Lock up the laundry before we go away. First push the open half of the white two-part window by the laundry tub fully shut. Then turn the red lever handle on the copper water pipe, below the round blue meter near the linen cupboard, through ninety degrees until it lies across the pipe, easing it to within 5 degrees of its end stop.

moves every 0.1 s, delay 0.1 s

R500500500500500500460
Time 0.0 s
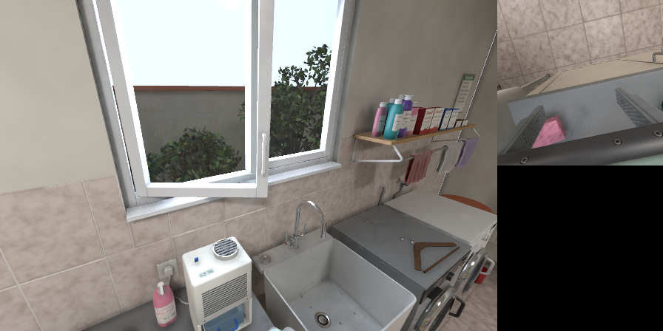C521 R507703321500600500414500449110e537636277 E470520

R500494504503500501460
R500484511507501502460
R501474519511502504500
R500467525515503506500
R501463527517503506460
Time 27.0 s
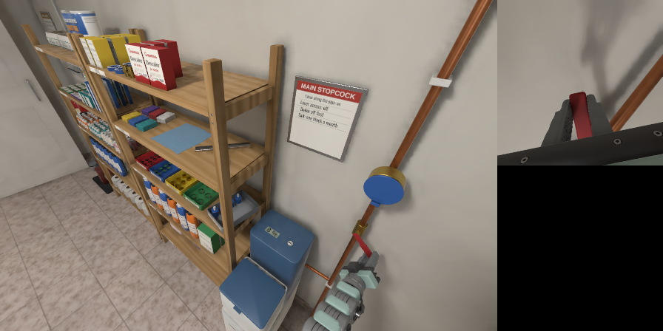C539 R614690356571511570451578537024e522673266 E555538

R510482493487500483500e500497501
R509481493487500483500e500497500
R508480494487500482500e499497500
R506481495488500484500e499497501
R505482496489500485500e499498500
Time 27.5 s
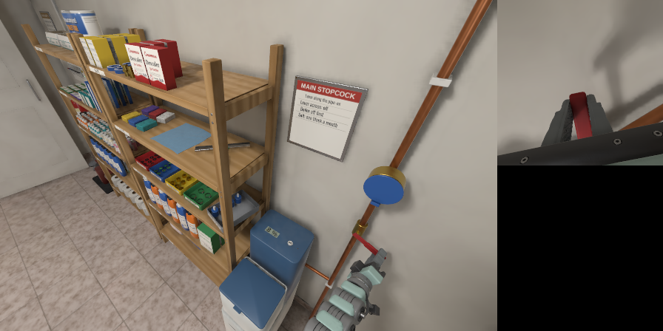C539 R617683353573506568475595519024e522671266 E555538

R504483497490500486500
R503485498491500488500
R502487498493500490500
R502489499494500492500
R502492499495500493500
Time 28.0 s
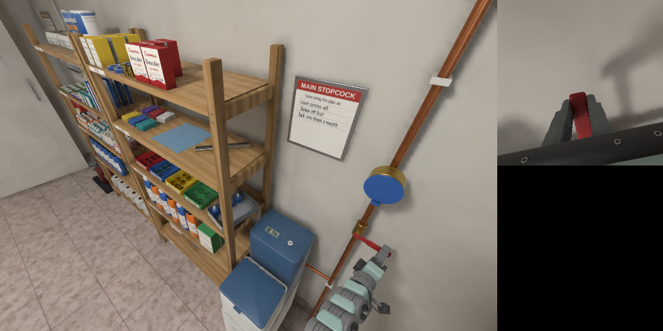C539 R618676352574502568495600503024e522671266 E555538

R502494499496500495500
hold
R501497499
hold
hold
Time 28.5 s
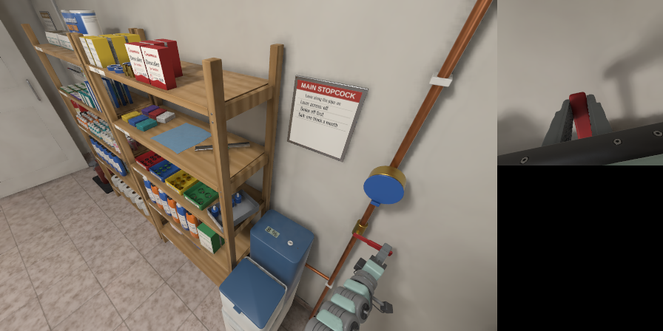C539 R618675352574500568500600499023e522671266 E555538

hold
R501500500500500500500
hold
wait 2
R500500500500500500500
hold
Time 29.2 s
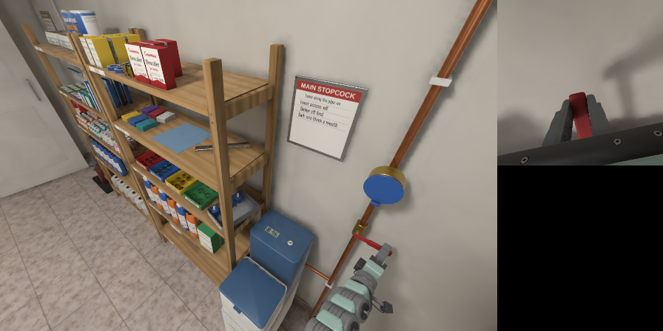C539 R618674352574500568500600500024e522671266 E555538

hold
hold
R501500500500500500519
hold
hold
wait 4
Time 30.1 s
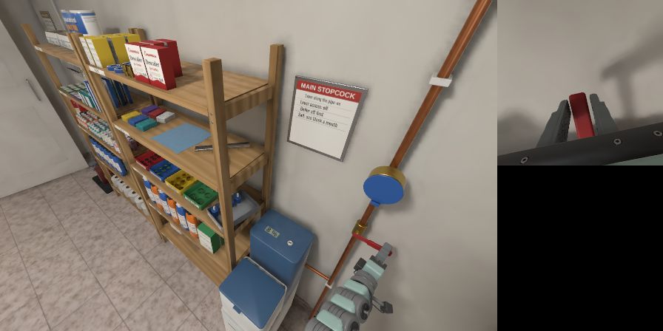C539 R618674352574500568500600500037e522671266 E555538

R499500500
R498501498
R493501492498501499500
R487500486498501498500
R476497478
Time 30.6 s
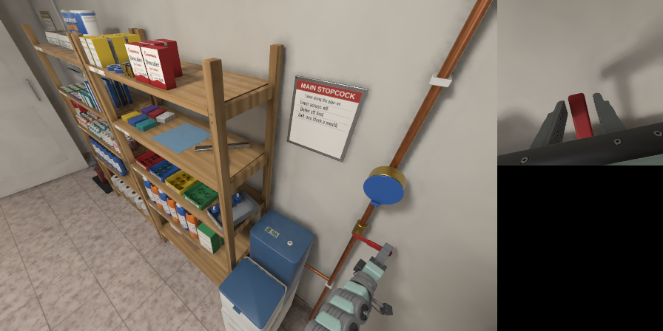C539 R618675351574501567500600499043e521673264 E555538

R467496470
R460497467
R460499466
R467499471
R477500477
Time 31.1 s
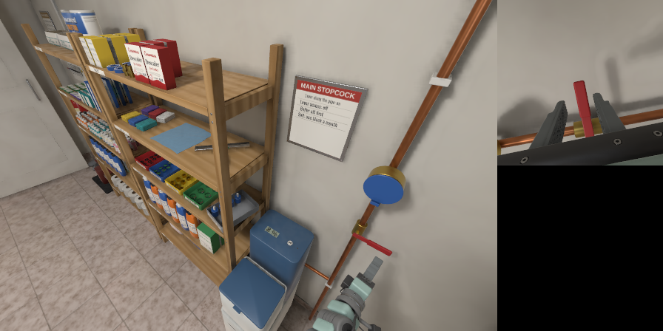C539 R601674336574501568501600498043e512680243 E555538

R488499487
R496499495501500499500
hold
hold
hold
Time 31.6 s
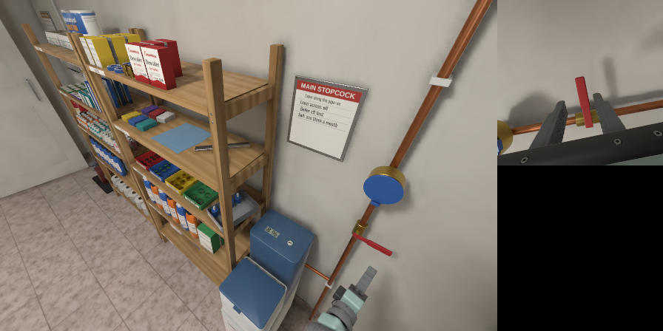C539 R594674330574500568502600498043e506682236 E555538

hold
hold
hold
R501500499
hold
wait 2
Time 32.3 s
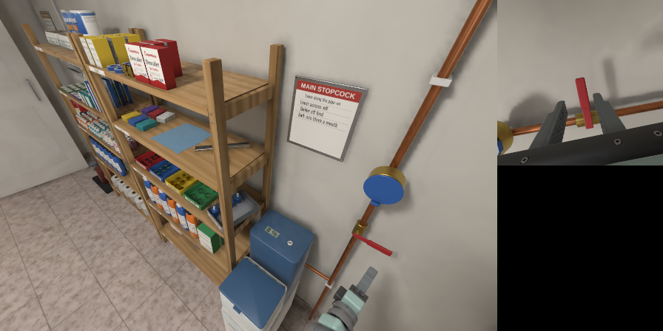C539 R594674330574500567502600499043e506683236 E555538

hold
hold
hold
hold
hold
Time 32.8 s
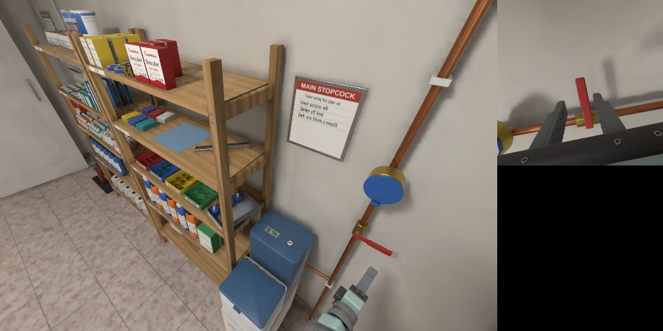C539 R594674330574500567502600499043e506683236 E555538

hold
hold
hold
hold
hold
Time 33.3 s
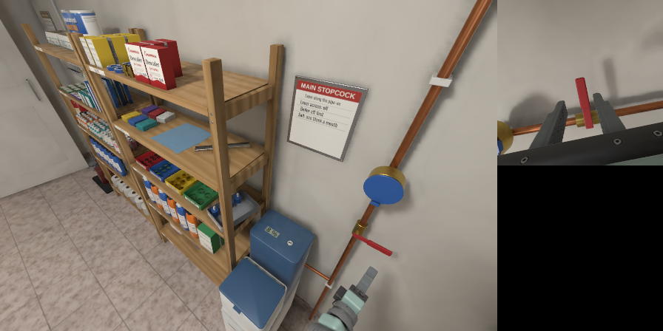C539 R594674330574500567502600499043e506683236 E555538

done
